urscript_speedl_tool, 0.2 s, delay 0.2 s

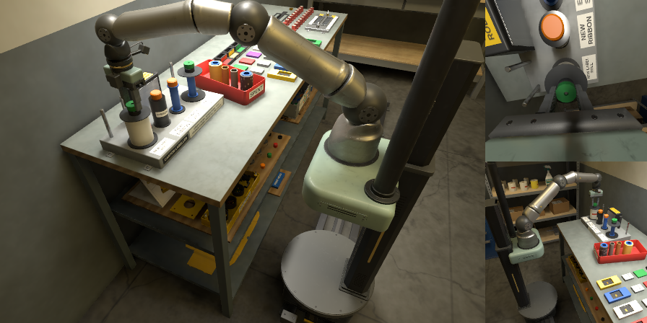R -345 502 829, 0 100 0, 86 0 -52, 36. Base. Camera 1546, -1 67 74, 100 1 0

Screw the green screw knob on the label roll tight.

speedl(in_tool([0.001, 0.002, 0.001, 0.00, 0.01, 1.48]), a=5)
rq_move(195)
set_base([0.000, 0.000, 0.00])
